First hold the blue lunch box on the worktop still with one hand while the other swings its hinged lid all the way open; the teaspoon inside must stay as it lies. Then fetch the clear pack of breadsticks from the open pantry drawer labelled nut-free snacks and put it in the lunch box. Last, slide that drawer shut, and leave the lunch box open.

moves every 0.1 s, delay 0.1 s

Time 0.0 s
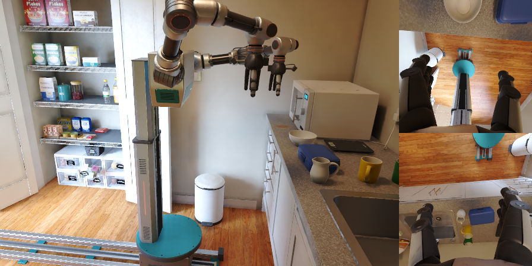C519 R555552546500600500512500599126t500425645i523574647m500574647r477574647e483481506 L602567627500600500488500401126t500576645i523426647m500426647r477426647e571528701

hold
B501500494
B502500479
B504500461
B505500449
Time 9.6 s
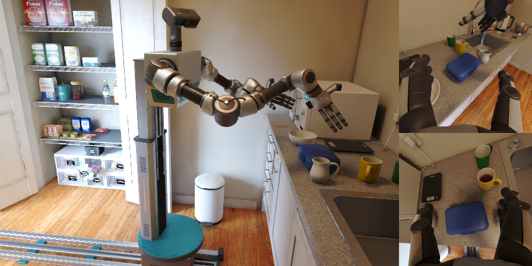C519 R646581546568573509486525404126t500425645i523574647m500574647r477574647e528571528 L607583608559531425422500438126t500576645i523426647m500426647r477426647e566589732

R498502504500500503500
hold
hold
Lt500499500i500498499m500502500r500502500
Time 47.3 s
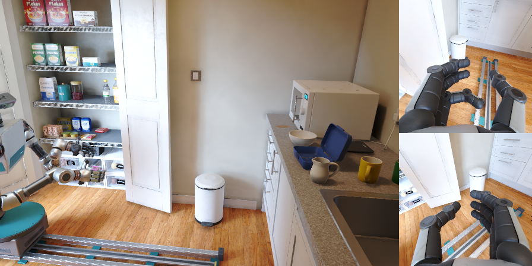C519 R351701639562531572576501435019t500481645i523518646m500517646r477518647e248702547 L310702721594531513513500401038t500557645i523499642m500501640r477522598e213745753

R500514500e500514500 L500514500e500514500
R500522500e500520500 L500522500e499520501
R500525500e499522500 L500525500e497522501
R500524500e499522500 L500524500e497522500
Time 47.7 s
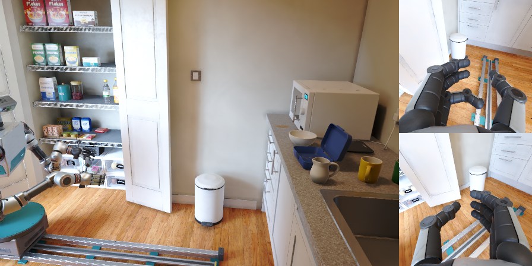C519 R351709639562531572576501435019t500481645i523518646m500517646r477518647e247707547 L310710721594531513513500401038t500557645i523499642m500501640r477522598e213751754

R500521500e500520500 L500520500e500520500
R500514500e501518500 L500514500e504518499
R500505500 Le504510499
hold
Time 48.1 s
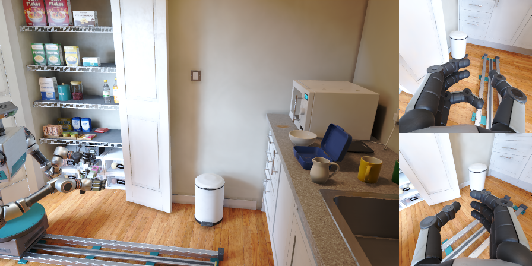C519 R351717639562531572576501435019t500481645i523518646m500517646r477518647e247716547 L310717721594531513513500401038t500557645i523499642m500501640r477522598e213760753

L500500500
hold
hold
L492504515500501508500t500501500
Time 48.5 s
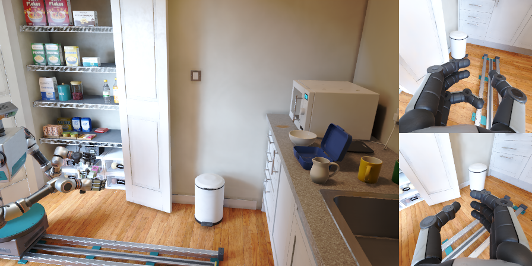C519 R351716639562531572576501435019t500481645i523518646m500517646r477518647e247716547 L310717721594531513513500401038t500557645i523499642m500501640r477522598e213760753

L483506530500502515500e502498514
L479507534500503518500e504496517
L480507534501503518500e506494515
L481506534501503518500e507493513
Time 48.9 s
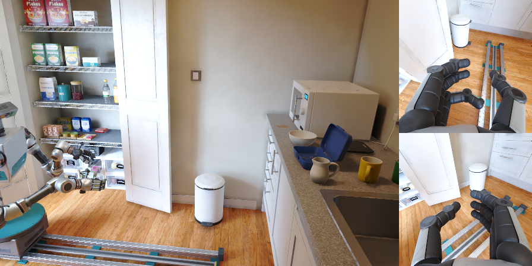C519 R351716639562531572576501435019t500481645i523518646m500517646r477518647e248717547 L302720733586550509509502400038t500557645i523499642m500501640r477522598e214759758

L481506534500503518500t500501500e508492513
L484506528500503516500e508491517
L488504522501502513500e507477555
L488504521501501511500e503465578
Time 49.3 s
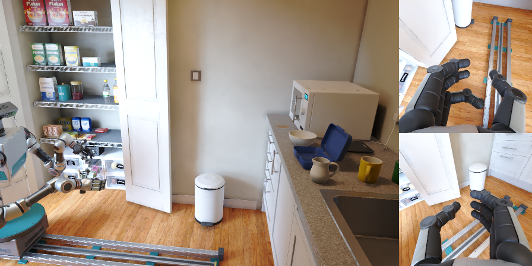C519 R351716639562531572576501435019t500481645i523518646m500517646r477518647e247716547 L295723746572569505503504400039t500558645i523499642m500501640r477522598e216756765

L485506526500502514500e497460577
L483507531500503517500e491459568
L481507534500503518500e486460557
L481508534499503518500e484464546
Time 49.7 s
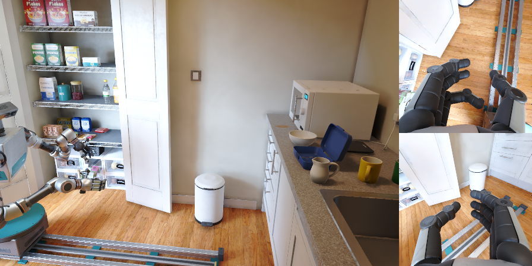C519 R351716639562531572576501435019t500481645i523518646m500517646r477518647e247717547 L287726758556583505499507400039t500558645i523499641m500501640r477522598e215740797

L481507534499503519500e482466541
L481507534500503519500e482463537
L481508534500504518500e480462534
L481508534500504518500e480462530
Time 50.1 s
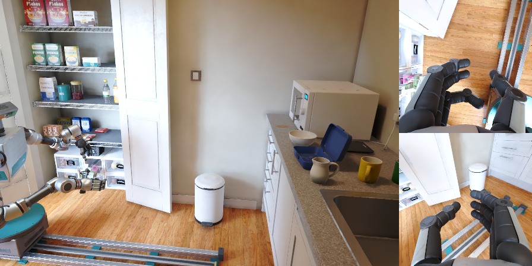C519 R351716639562531572576501435019t500481645i523518646m500517646r477518647e247716547 L278730773531595503493506400039t500558645i523499641m500501640r477522598e207724816

L481508534500503519500e482463525
L481508534500503519500e484465520
L481509534500503518500e486468516
L481509533500503518500e488472513
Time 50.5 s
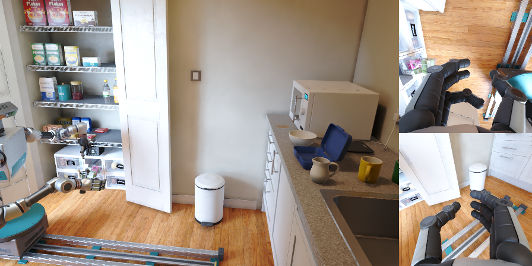C519 R351716639562531572576501435019t500481645i523518646m500517646r477518647e247716547 L269733788503600502486503401039t500558645i523499641m500501640r477522598e199708827

L481509533500503518500e492477509
L482511533501503518500e496480506
L482513533501503516500e494480506
L481515534500502513500e488480507
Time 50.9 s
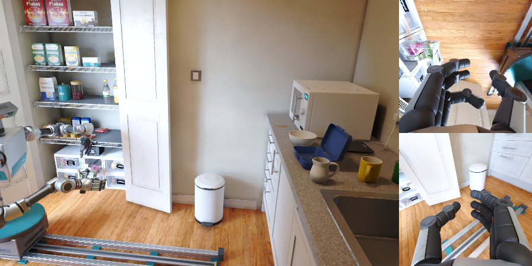C519 R351716639562531572576501435019t500481645i523518646m500517646r477518647e247717547 L260738803476597503481499402039t500558645i523499642m500501640r477522598e195697832

L478518537499501507500e477479509
L475521539497500501500e467485509
R500500500 L473523540496500497500e459490508
L474526540496499496500
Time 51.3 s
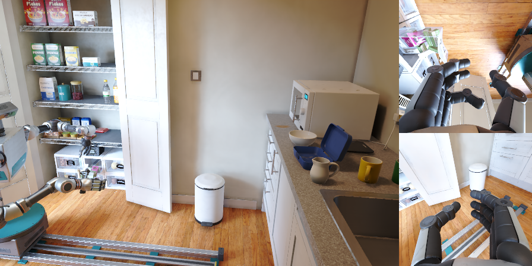C519 R351716639562531572576501435019t500481645i523518646m500517646r477518647e247717547 L249747820469595500481493402039t500558645i523499642m500501640r477522598e186689835

L475527539497499496500
L475528539497499496500
L474528539496499496500
L474527539496500496500
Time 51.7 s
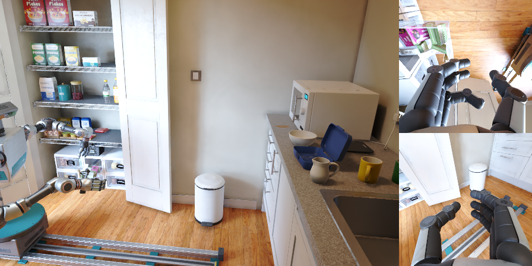C519 R351716639562531572576501435019t500481645i523518646m500517646r477518647e247716547 L238759837474596494482489402039t500558645i523499642m500501640r477522598e170686837

L475527539497500496500
L475528538497499496500
L474528539497499496500
L475527538497499496500
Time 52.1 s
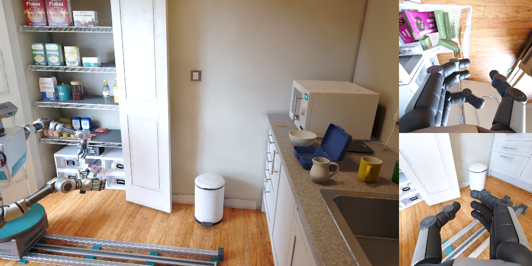C519 R351716639562531572576501435019t500481645i523518646m500517646r477518647e247716547 L227771854479597487482484403039t500558645i523499642m500501640r477522598e163685837

L482518527498499497500
L493507511
hold
hold
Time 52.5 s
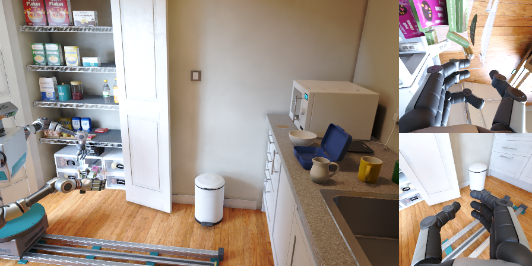C519 R351716639562531572576501435019t500481645i523518646m500517646r477518647e247716547 L221778863483597484482481403039t500558645i523499642m500501640r477522598e161685837

hold
hold
L500508503499499506500
L499516506498499512500
L500520506498499514500
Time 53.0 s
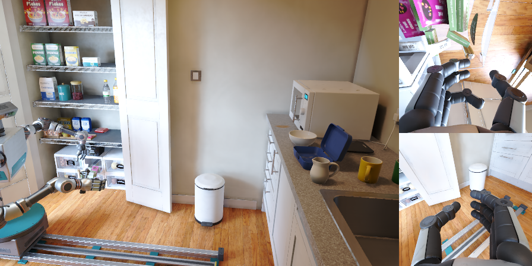C519 R351716639562531572576501435019t500481645i523518646m500517646r477518647e248717547 L221779864480597484484481403039t500558645i523499642m500501640r477522598e163687837

L499519506499498514500
L499518506499498513500
L500517505499499512500
L500510503500499508500
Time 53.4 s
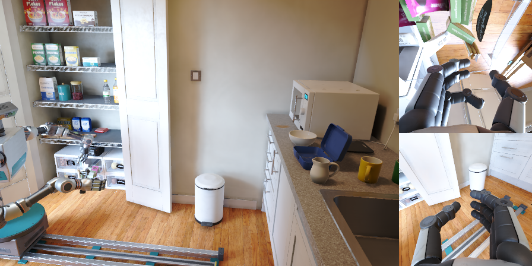C519 R351716639562531572576501435019t500481645i523518646m500517646r477518647e248717547 L220787867461590480491475404039t500558645i523499642m500501640r477522598e178697835

L500503501500500503500
hold
hold
L499506499
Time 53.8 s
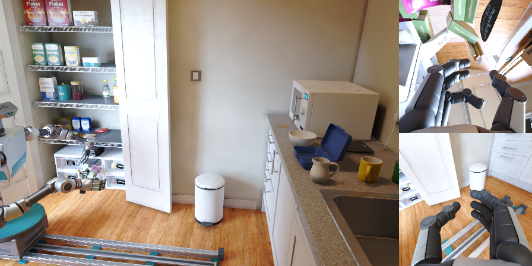C519 R351716639562531572576501435019t500481645i523518646m500517646r477518647e247716547 L220790867455587479493474404039t500558645i523499642m500501640r477522598e184701833

L498510499
L498512499
L498512500
L497511500
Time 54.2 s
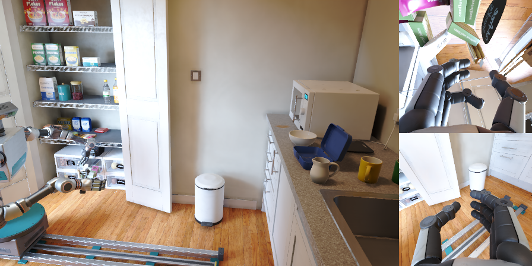C519 R351716639562531572576501435019t500481645i523518646m500517646r477518647e247716547 L219793867455587479493474404039t500558645i523499642m500501640r477522598e185703833

L498511500
L499510500
L500508499
L500508499
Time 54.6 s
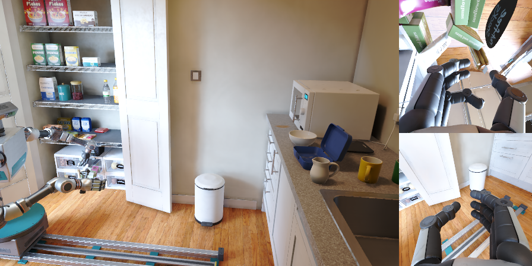C519 R351716639562531572576501435019t500481645i523518646m500517646r477518647e247716547 L218798867455587479493474404039t500558645i523499642m500501640r477522598e186705832

L500508500
L500508501
L501508501
L502507501
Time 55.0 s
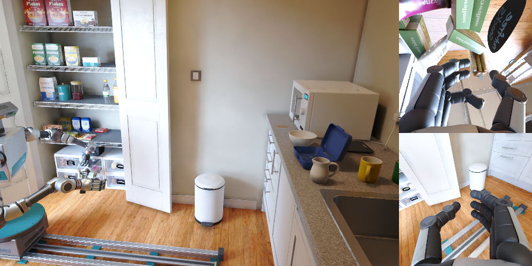C519 R351716639562531572576501435019t500481645i523518646m500517646r477518647e247716547 L218802867455587479493473404039t500558645i523499642m500501640r477522598e188708831

L503507500
L503507500
L503507501
hold
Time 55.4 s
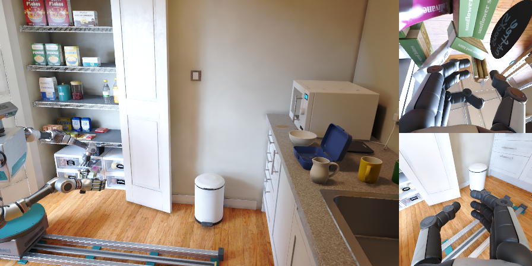C519 R351716639562531572576501435019t500481645i523518646m500517646r477518647e247717547 L219805867455587479493474404039t500558645i523499642m500501640r477522598e191710829

L501501500
hold
hold
hold
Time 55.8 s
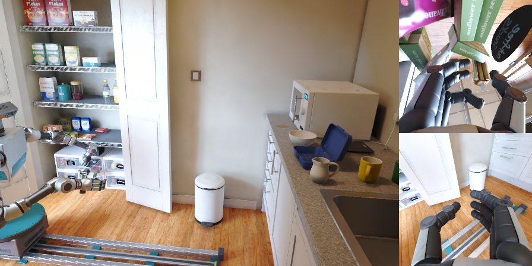C519 R351716639562531572576501435019t500481645i523518646m500517646r477518647e247717547 L220806867455587479493474404039t500558645i523499642m500501640r477522598e192711828

hold
Lt500494501
hold
hold
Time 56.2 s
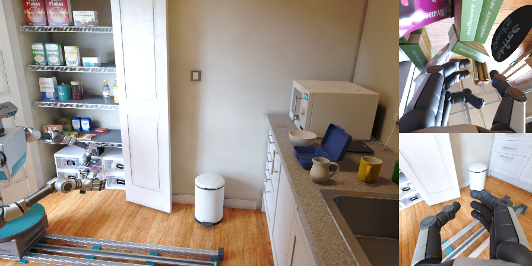C519 R351716639562531572576501435019t500481645i523518646m500517646r477518647e247717547 L220806867455587480493474404039t500557645i523499642m500501640r477522598e192711828

Lt500494500
Lt500494500
Lt500494500
Lt500494500
